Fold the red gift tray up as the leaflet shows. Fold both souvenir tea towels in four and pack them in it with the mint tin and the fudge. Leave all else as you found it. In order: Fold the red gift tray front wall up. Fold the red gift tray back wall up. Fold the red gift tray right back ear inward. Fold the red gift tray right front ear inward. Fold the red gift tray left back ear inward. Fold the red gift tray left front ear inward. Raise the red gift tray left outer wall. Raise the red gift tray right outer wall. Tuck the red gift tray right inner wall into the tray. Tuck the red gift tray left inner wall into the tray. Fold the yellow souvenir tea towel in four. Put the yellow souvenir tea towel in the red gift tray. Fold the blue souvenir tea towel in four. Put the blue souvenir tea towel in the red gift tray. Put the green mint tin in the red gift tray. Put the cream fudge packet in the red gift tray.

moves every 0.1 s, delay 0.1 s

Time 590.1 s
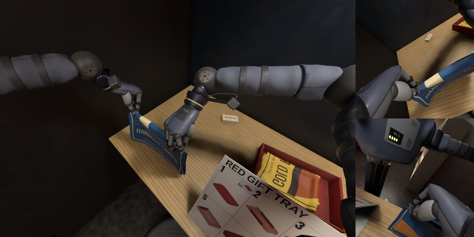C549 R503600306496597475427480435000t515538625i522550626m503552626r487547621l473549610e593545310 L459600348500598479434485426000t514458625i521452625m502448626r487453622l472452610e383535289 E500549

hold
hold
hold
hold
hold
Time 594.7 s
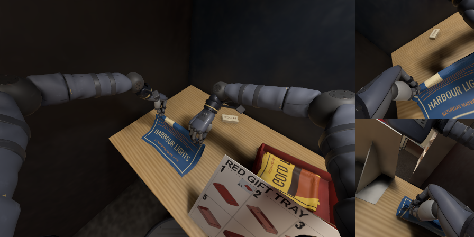C549 R525629330497597477427482434000t515538625i522550626m503552626r487547621l473549610e594561310 L481629371502598481433487426000t514458625i521452625m502448626r487453622l472452610e410551311 E500549

R501500500
R504505503 L503505504
R508511508 L507511509501500500500
R511515511501500499500 L510515512501500499500
R512515513 L511515513
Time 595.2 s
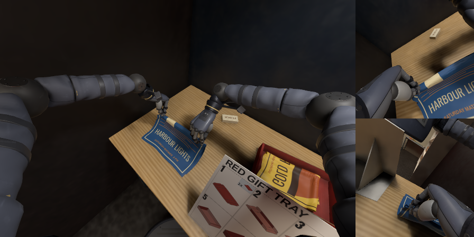C549 R527633333497597477427483434000t515538625i522550626m503552626r487547621l473549610e593563310 L483633375502598482433488426000t514458625i521452625m502448626r487453622l472452610e413555313 E500549

R511515512 L511515512501500499500
R511515511501500499500 L511515512
R511515511e493505502 L511515512502500499500
R511515512501500499500 L510515512
R510515512501500498500 L509515512502500499500
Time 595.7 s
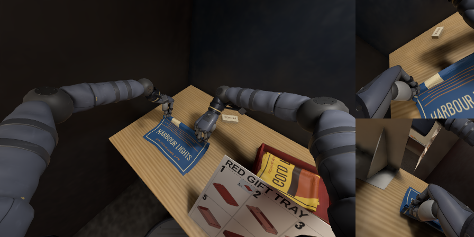C549 R533641340499598478426484434000t515538625i522550626m503552626r487547621l473549610e590567311 L489641381504599483433490426000t514458625i521452625m502448626r487453622l472452610e423564315 E500549

R510515511502500498500 L509515511
R510515510502500498500 L509515510502499499500
R509515509502500498500 L509515510502499498500
R509515510502500498500 L509515510502500498500
R509515510502500499500 L509514510502500499500
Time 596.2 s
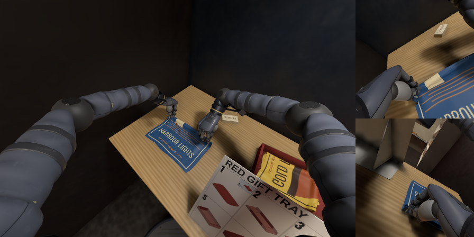C549 R538649345502598481426488434000t515538625i522550626m503552626r487547621l473549610e586571311 L494649386507599486433494426000t514458625i521452625m502448626r487453622l472452610e430571316 E500549

R506510506501500499500 L506509507502500499500
R503504502 L502504503
hold
hold
R501500500t505536482i497481491m502491495r500502501l499501500 L500500501t505467483i498517492m502511494r500498500l500498500
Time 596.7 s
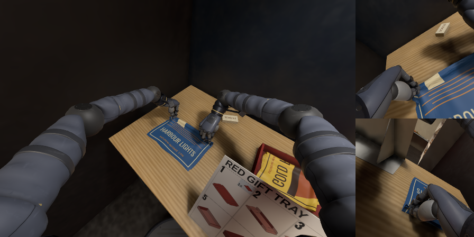C549 R540652347503598482426490433000t515538625i522550626m503552626r487547621l473549610e583574312 L496652389508599487433496426000t514457625i521452625m502448626r487453622l472452610e436576315 E500549

R502500502501500499500t502518492i499498499m501503498r500510502l497509501 L501500502t503486493i500499500m502498498r499488501l498490501
R502500502t501490499i500518501m501516500r499525502l498522501 L502500502501500500500t501513500i501480502m500480501r498476502l498478501
R501500501t500475500i500528500m500525500r499532501l500529500 Lt501528500i500471500m502475499r500469501l500471500
R501500501501501500500t501470500i499527498m500524500r501522499l502523499 L501500501t501531501i501475499m501481499r501479499l502477499
Rt500480500i499516498m500514499 L502500501500500499500t500521500i499484498m501487498
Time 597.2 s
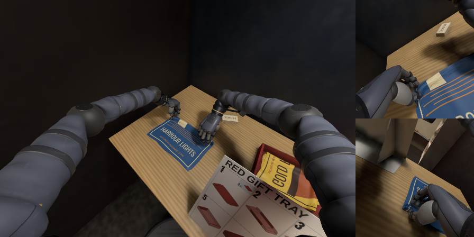C549 R541652348504599483426491433030t515526625i522570627m504571626r486574624l471573611e583574312 L497652390508599489433497426027t515472625i522431626m503429626r486427624l471427611e437576315 E500549

R501496502501500499500t500493499i499505499r501503498l501505499 L503497501501500499500r501496498l501495499
R502493502t499500500 L502494501501500499500i499498500m500496500
R502492501t500501500m500499500e502491502 L501491501501500499500
R501490501501500499500e504490501 L500490501501500499500e495491502
R499484499502500499500e509487500 L499484499501500499500
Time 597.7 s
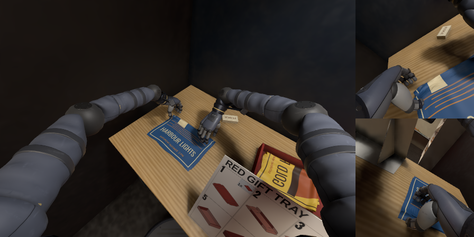C549 R542649349505599485426493433051t515514624i521580625m504580625r487580621l472582609e584571312 L498650390510599490433499426051t515486624i521420625m504420625r488420621l472419609e436575315 E500549

R497478496502500499500 L497477497501500499500
R496474495502500498500 L496474495502500498500
R496475495 L496475494502500498500
R497484497 L497485496
R499495499500500500500 L499495499
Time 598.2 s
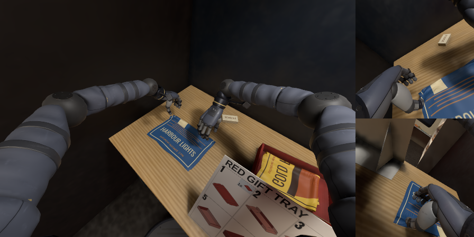C549 R540638347507599488426497433050t515514624i521580625m504579625r487580621l472582609e590563311 L496638389512599493433503426051t515486624i521420625m504420625r488420621l472419609e428566316 E500549

hold
hold
hold
hold
hold
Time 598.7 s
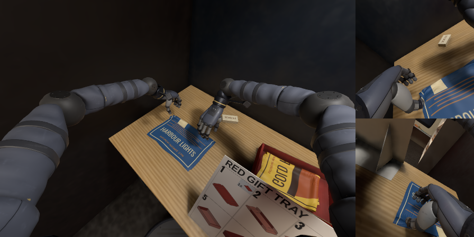C549 R540638347507599488426497433050t515514624i521580625m504579625r487580621l472582609e591563311 L496638389512599493433503426051t515486624i521420625m504420625r488420621l472419609e427566316 E500549

hold
R500500500
hold
hold
R498500503500507500500 L497499491500494500500
R496500507500514500500 L495500481500489500500
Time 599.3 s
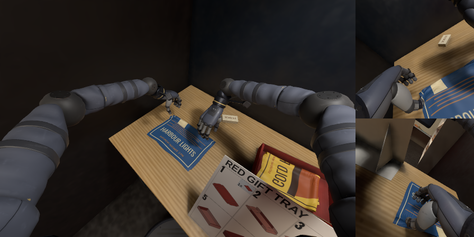C549 R540638347507599488425497434050t515514624i521580625m504579625r487580621l472582609e591563311 L496638388512599493434503425051t515486624i521420625m504420625r488420621l472419609e425564316 E500549

R496500508500517500500e506498497 L493500476500487500500e486462501
R496501508500517500500 L493501475500486500500e492464499
R496501508500517500500 L493501475499486500500e489480497
R496501508500517500500 L493502475499486500500
R495500508501517500500 L493501476500486500500
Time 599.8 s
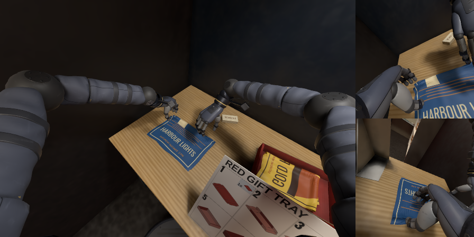C549 R538638351504599486410497458050t515514624i521580625m504579625r487580621l472582609e593562310 L493638377513599496452502412051t515486624i521420625m504420625r488420621l472419609e420551315 E500549

R495500508501517500500 L493500477500486499500
R496501508500517500500 L493500477500486499500
R496501508500517500500e507496496 L493501477500486500500e489507494
R496501508500517500500e507495496 L494501477500487500500
R495501508500517501500e507497496 L495502477500487500500
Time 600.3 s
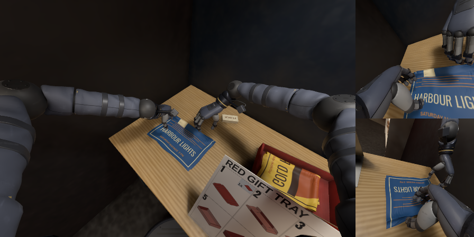C549 R535639356499599486400498492050t515514624i521580625m504579625r487580621l472582609e598562307 L489639363514599500478503402051t515486624i521420625m504420625r488420621l472419609e409556311 E500549

R493505508501516500500 L499505479499487500500
R489509508501516500500 L504508483499488500500
R488511509500516500500 L506511484500488501500
R488511509500516500500 L506511485500488501500
R488510509501515500500 L506511484500489501500
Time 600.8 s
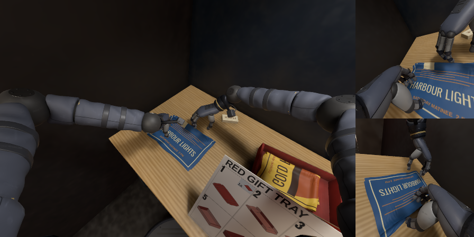C549 R531642360495599486402497519050t515514624i521580625m504579625r487580621l472582609e599562307 L489642354514599503500503400051t515486624i521420625m504420625r488420621l472419609e410561311 E500549

R488511508501515500500e494496503 L506511484500489500500
R487510508500516500500 L506511484500488500500
R487510508500516500500 L506511484499488500500e516512504
R488511508501516500500 L506511484499488501500
R489510508501515500500 L506510486500489501500
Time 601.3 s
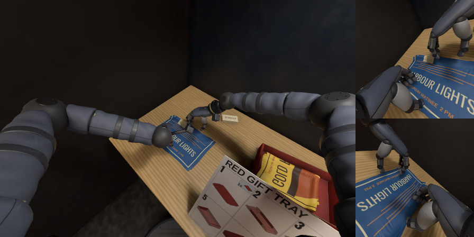C549 R524648365491599489412498547050t515514624i521580625m504579625r487580621l472582609e595561309 L492648345513599505522502402051t515486624i521420625m504420625r488420621l472419609e418568313 E500549

R493505505500509500500 L504506491500493500500
hold
hold
hold
hold
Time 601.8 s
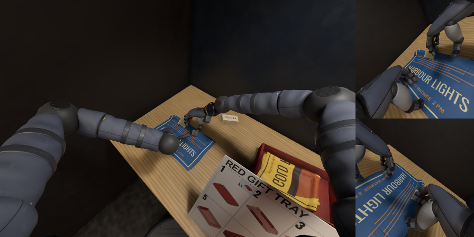C549 R521650368490599490419497559050t515514624i521580625m504579625r487580621l472582609e591559311 L494650341512599506532502405051t515486624i521420625m504420625r488420621l472419609e422572313 E500549

hold
R500500500
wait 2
R501505500 L500505500
R501510500 L501509501
R501512500 L501511501
R500510501 L501510501
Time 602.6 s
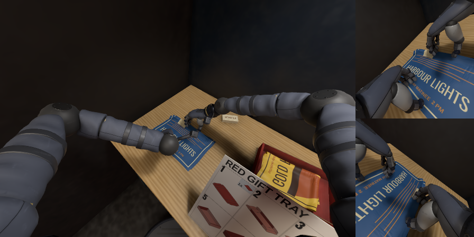C549 R521653368490599490419498559050t515514624i521580625m504579625r487580621l472582609e591562311 L494653342511599506532502405051t515486624i521420625m504420625r488420621l472419609e422574313 E500549

R500508500 L500508500
R500505500 L500506500
R500504500 L500504500
R500504500 L501504500
hold
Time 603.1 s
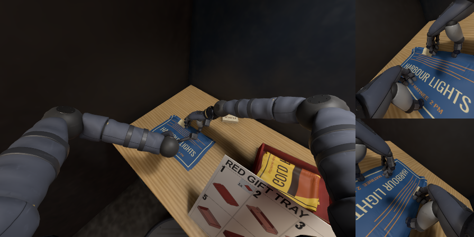C549 R521656368490599490419497559050t515514624i521580625m504579625r487580621l472582609e590565311 L494656342511599506532502405051t515486624i521420625m504420625r488420621l472419609e423576313 E500549

Rm500501501 Lt500499500
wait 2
Rt500505500i500495500m500496500r500495500l500496500 Lt501495500i500505500m500504500r500505500l500504500
hold
Ri500495500m500495500r500495500l500496500 Li500505500m500504500l500504500
Rt500504500i500495500m500496500r500495500l500496500 L499502500t500495500i500505500m500504500r500505500l500504500
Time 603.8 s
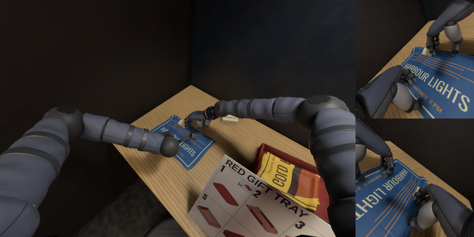C549 R521656368490599491419497559043t515518624i521575625m504576625r487575621l472578609e590565311 L494656342512599506532502405044t515484624i521425625m504424625r488424621l472422609e423576313 E500549

Rt500504500m500496500r500495500l500496500 Li500505500m500504500l500505500e502498501
Ri500496500m500496500r500495500l500496500 Li500505500m500504500r500504500
Rt500504500i500496500m500496500r500495500l500495500 Lt500496500i500505500m500504500r500504500l500505500
Rt500504500i500496500m500496501r500495500l500495500 Lt500496500i500505500m500504500r500504500l500505500
Ri500496500m500496501r500495500l501495500 Lt500495500i500505500m500505500r500504500l501505500
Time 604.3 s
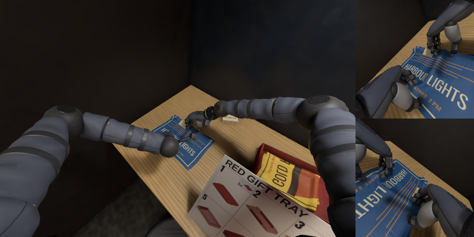C549 R521657368490599491419497559034t515522624i521569625m504571625r487569621l472572609e590566311 L494656342512599506532502405036t515481624i521432625m504429625r488430621l472429609e423575313 E500549

Rt500504500i500496500m500496500r500495500l501494500 Lt500495500i500505500m500505500r500504500l501506500
Rt499504500i500496500m500495500r500495500l500495500 Lt500495500i500505500m500505500r500504500l500506500
Rt499504500i500496500m499495500r500495500l500495500 Lt500495500i500505500m500505500r500504500l500505500
Rt500504500i500495500r500495500l500495500 Lt500494500i500506500m500505500r500504500l500505500
Rt500505500i500495500m499496500r500495500l500494500 Lt500494500i500506500m500506500r500504500l500506500
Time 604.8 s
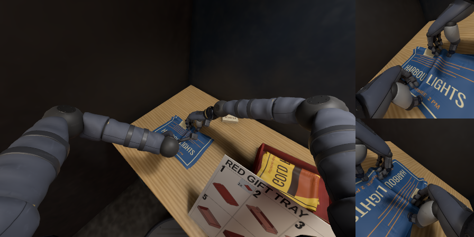C549 R521656368490599491419497559023t515527624i521564625m504565625r487561621l472564609e590566311 L494656342512599506532502405025t515477625i521439626m504434626r488436621l472437609e423575313 E500549

Rt500505500i500495500m500496500r500495500l500494500 Lt500494500i500506500m500506500r500504500
Rt500505500i500494500m500496500r500495500l500494500 Lt500494500i500506500m500507499r500504500l500506500
Rt500506500i500494500m500496501r500495500l500494500 Lt499493500i500506500m500507499r500504500l500506500
Rt500507499i500493499m500496500r500495500l500494500 Lt499493500i500507499m500507499r500504500l500506500
Rt500507499i500493499m500495500r500494500l500494500 Lt499493499i500507498m500507499r500504500l500506500
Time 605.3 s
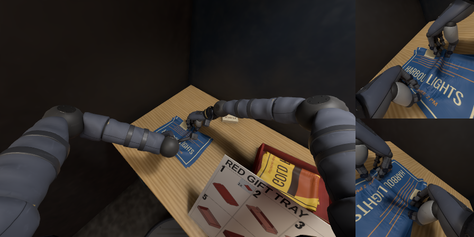C549 R521656368490599491419497559014t515531625i521558626m504561625r487554622l472555610e590565311 L494656342512599507532503405011t515469625i521447626m504440626r488442621l472446610e423575313 E500549

Rt500504499i500492499m500495500r500494500l501495500 Lt500493499m500507499r500504500
Rt500503499m500495500r500495499 Lt500493499m500507499r500505500
Ri500492498m500500499 Lm500501499r500505500
Rt500510498m500498499r501500500l500501500 Lt500493499r500505500
Rt501523492i499488495m500495497 Lt501486495i499507497m500505497r500505500
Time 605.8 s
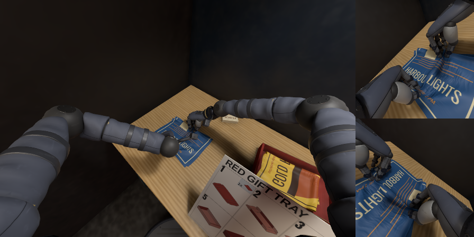C549 R521656368490599491419497559008t516532625i521552626m504557625r487548621l473549610e590565311 L494656342512599507532503405002t515464625i521450625m505443626r488449622l472451610e423575313 E500549

Rt503534485i498482491m500491496 Lt503474489i498514494m500510496
Rt504536483i498479490m500491496 Lt504464482i497520491m500512495
Rt504534483 Lt504465482
Ri498478490m501491496r500499500l500499500 Li499521490m501509496
Rt504534483i499477490 Lt504464482m501510496
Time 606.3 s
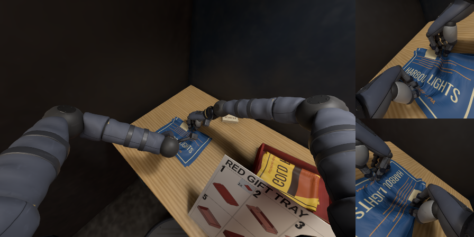C549 R521656368490599490419497559002t515537624i520554626m504556625r488549622l472550610e590565311 L494656342512599507532503405000t516463625i522450625m504447625r488452622l472451610e423575313 E500549

Li497521490
Rt504534483m500490496r500498499
Ri498477489
Ri498476489
Rt504535483
hold
Rm501490495
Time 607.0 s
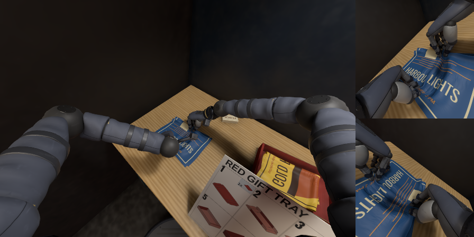C549 R521656368489599491419497559002t516537624i521553626m504555625r488547622l472549610e590565311 L494656342512599507532503405000t515463625i521450626m504448625r488452622l472451610e423575313 E500549

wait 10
R501499500 L499498499
R501495500 L499493499
R501491500t504535482 L500490500
R501488500 L500489500
R501484500 L500485499
R500482500 L499481499
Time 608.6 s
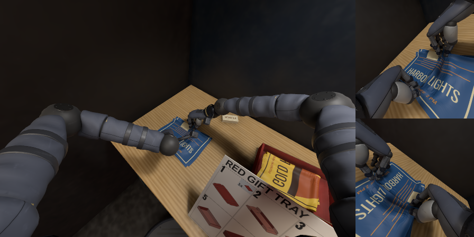C549 R521653368490599490419497559002t516538624i521553626m504555625r488547621l472549610e591562311 L494653342512599506532502405000t515463625i521450626m504448625r488453622l472451610e422574313 E500549

R500480501500500499500 L499480500499500500500e496486502
R500480501499500499500 L500480500499500499500e496485502
R500479501 L500480500499500499500
R500480500499500499500 L500480500
R501480500 L500480500
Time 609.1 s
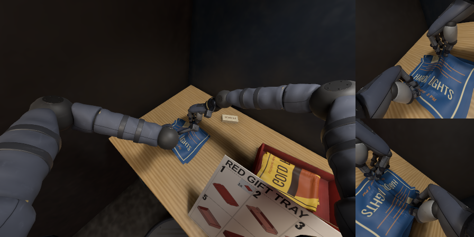C549 R521642368491599490419498559002t516538624i521553626m504555625r488547621l472549610e592554311 L494642342513599505532501405000t515463625i521450626m504448625r488453622l472451610e420567314 E500549

R500481500 L500481500499500499500
R500488500e504496498 L499489500
hold
L500500499
hold
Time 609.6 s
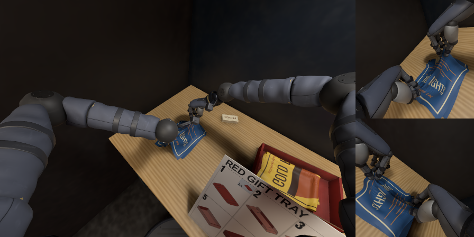C549 R521635368491599489419500559002t516538624i521553626m504555625r488547621l472549610e594549310 L494635342514599504532500405000t515463625i521450626m504448625r488453622l472451610e418564314 E500549

hold
hold
R500486500 L500487500e500490501
R500473500 L500474500e498483501
R500467500 L499467500e497481500
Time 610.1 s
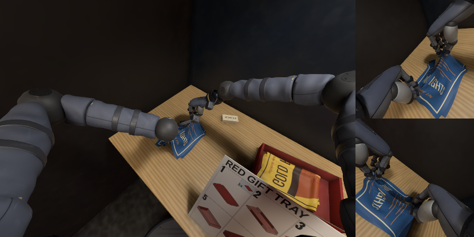C549 R521631368491599489419499559002t516538624i521553626m504555625r488547621l472549610e594548310 L494631342513599505532500405000t515463625i521450626m504448625r488453622l472451610e418562314 E500549

R502469498499501500500 L500469499500501500500e497481500
R509475497499504499500 L505476501499504500500
R518484495498507498500 L511484502498507499500
R522487495498509499500e516487488 L514487503498509499500
R522489493498509499500e519494487 L514488503498510499500
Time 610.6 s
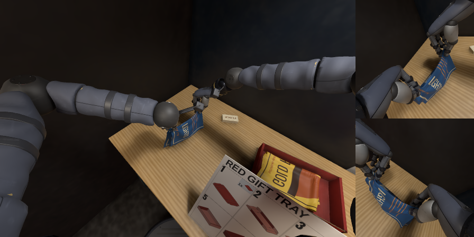C549 R526618366492599488424502565002t516538624i521553626m504555625r488547621l472549610e598537306 L497618342515599502525498403000t515463625i521450626m504448625r488453622l472451610e417553314 E500549

R522488493498509498500e518493486 L514488503499510498500
R522487493498509498500e517493486 L514488503499509498500
R521487493498509499500e517493485 L514488504498509499500
R520488493498510499500e517497485 L515487504498509499500
R521489493498510498500e517500485 L515488504498510499500
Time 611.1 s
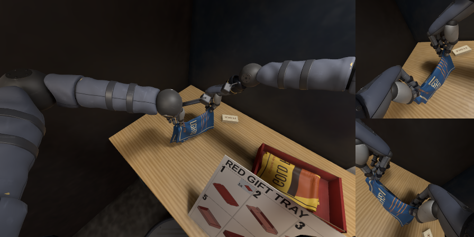C549 R539611362492599486438506578002t515538624i522553626m504555625r488547621l472549610e610533297 L506611344517598495506494400000t516463625i521450626m504448625r488453622l472451610e419549315 E500549

R521488493498509499500e517501485 L515488504498510499500
R520487493498509499500e516502485 L515487504498509499500
R520487493497509499500e513497485 L515488504498509499500
R520488492497509499500e512496485 L516488504497510499500
R520488492498509499500e513499484 L516487504497509499500
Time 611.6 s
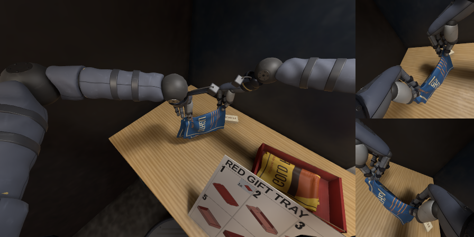C549 R549605359491598484451510587002t515538624i522553626m504555625r488547621l472549610e617533290 L513605346517598489490491401000t516463625i521450626m504448625r488453622l472451610e422547315 E500549

R520488492498509499500e514504484 L516488504498509499500
R518488493498508499500 L515489504499509499500
R511493496498505499500 L509493503499506499500
hold
hold
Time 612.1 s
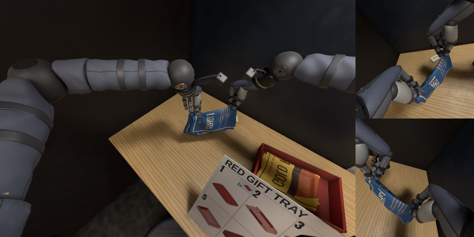C549 R557600355490598482464513592002t515538624i522553626m504555625r488547621l472549610e622533283 L520600348516597483476488404000t516463625i521450626m504448625r488453622l472451610e426545317 E500549

R499500500500500500500
hold
hold
hold
hold
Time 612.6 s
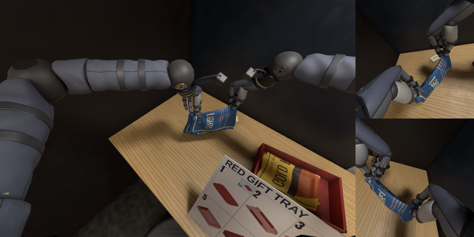C549 R557600355490598482464513592002t515538624i522553626m504555625r488547621l472549610e622533282 L520600348516597483476488404000t516463625i521450626m504448625r488453622l472451610e426545317 E500549

hold
hold
hold
hold
hold
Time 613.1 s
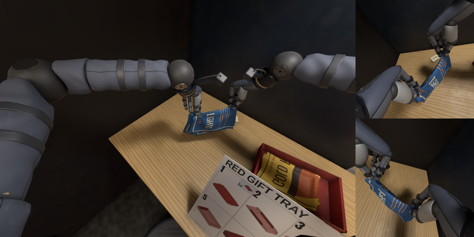C549 R557600355490598482464513592002t515538624i522553626m504555625r488547621l472549610e623533282 L520600348517597483476488404000t516463625i521450626m504448625r488453622l472451610e426545316 E500549

hold
hold
hold
hold
hold
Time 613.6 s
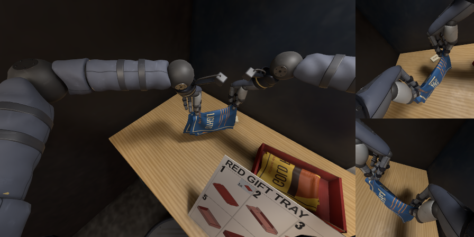C549 R557600355490598482464513592002t515538624i522553626m504555625r488547621l472549610e623533282 L520600348517597483476488404000t516463625i521450626m504448625r488453622l472451610e426545316 E500549

hold
hold
hold
hold
hold
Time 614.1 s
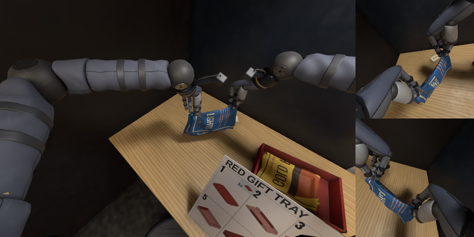C549 R557600355490598482464514592002t515538624i522553626m504555625r488547621l472549610e623533282 L520600348517597483476488404000t516463625i521450626m504448625r488453622l472451610e426545316 E500549

hold
hold
B500500495
B500500486
B500500473
R502500499 L502499499 B500500462
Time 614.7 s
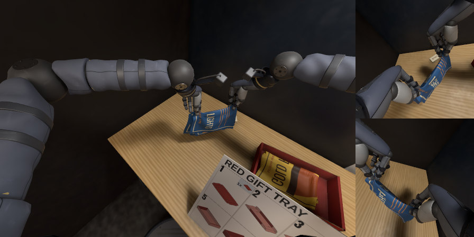C549 R557600355490598482464514592002t515538624i522553626m504555625r488547621l472549610e623533282 L520600348517597483476488404000t516463625i521450626m504448625r488453622l472451610e427545316 E500549

R503500499 B500500451
B500500443
B500500435
R501499499 B500500429
L501500499 B500500425
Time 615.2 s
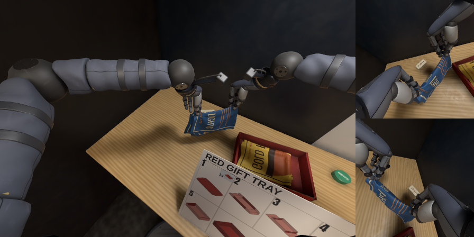C549 R557600355490598482464514592001t515538624i522553626m504555625r488547622l472549610e623533282 L520600348517597483476488404000t516463625i521450626m504448625r488453622l472451610e426545316 E500549

L501500499 B500500423
B500500422
B500500423
B500500426
B500500431
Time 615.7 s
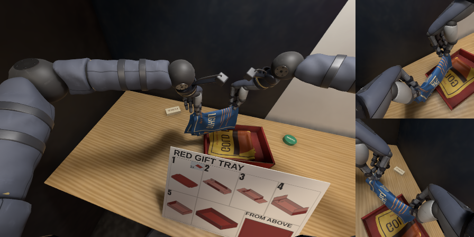C549 R557600355490598482464514592001t514538624i522553626m504555625r487548622l472549610e623533282 L521600348516597483476487404000t516462625i521450626m504448625r488453622l472451610e426545316 E500549

Rr500499500 B500500438
B500500446
Rm501489495 B500500455
L498499500 B500500465
R498500501 B500500477
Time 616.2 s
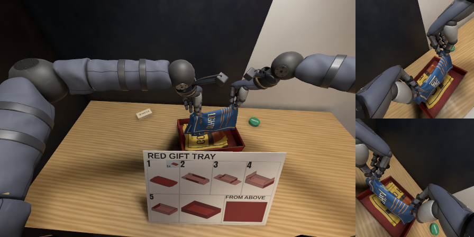C549 R557600355489598482464513592001t514538624i522553626m504556626r487548622l472549610e623533282 L520600348516597483476487404000t516462625i521450626m504448625r488453622l472451610e426545317 E500549

L498500500 B500500489
R498499501 L497500501
hold
L499500500
hold
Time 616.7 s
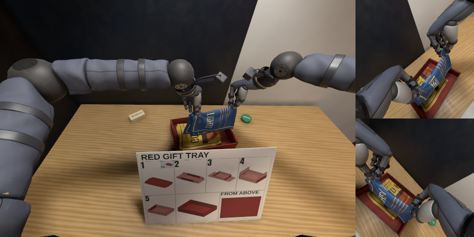C549 R557600355490598482464514592002t514538624i522552626m505556626r487547622l472549610e623533282 L520600348516597483476488404000t516462625i521450626m504448625r488453622l472451610e426545316 E500549

hold
hold
hold
hold
R502503489496500499500 L502503489496500499500
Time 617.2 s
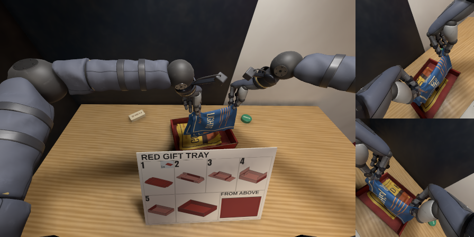C549 R557600355490598482464514592002t514538624i522552626m505556626r487547622l472549610e623533282 L520600348517597483476488404000t516462625i521450626m504448625r488453622l472451610e426545316 E500549

R505507478492500499500 L505506479492500499500
R507508474491500498500 L506508474491500499500
R507508474491500498500 L506508474491500498500
R506508474491500498500 L506508474491500498500
R505509476491500498500 L505509477491500498500
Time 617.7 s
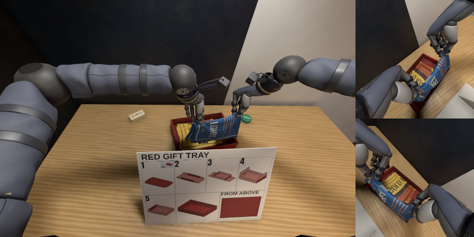C549 R560604343492595468464527589002t514538624i522552626m505556626r487547622l472549610e626535278 L523604336519593470476475406000t516462625i521450626m504448625r488453622l472451610e427549317 E500549

R503515484492500498500 L504515484493501499500e503509501
R502521492494500499500e499510505 L502521492494501499500e501511500
R501524497495500499500 L500524497495500499500
R501525497495500499500 L499525497495500499500
R500524497496500499500 L500524497496500499500
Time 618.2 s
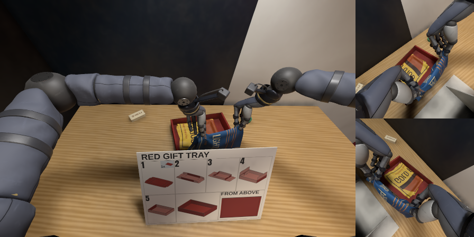C549 R561612337494590458465538586001t514538624i522552626m505556626r487547622l472549610e626538280 L524612329521589460475465410000t516462625i521450626m504448625r488453622l472451610e427554317 E500549

R500522496496500499500 L500523497496500499500
R501514498 L500514497
L500505499499500500500
R500500500
hold
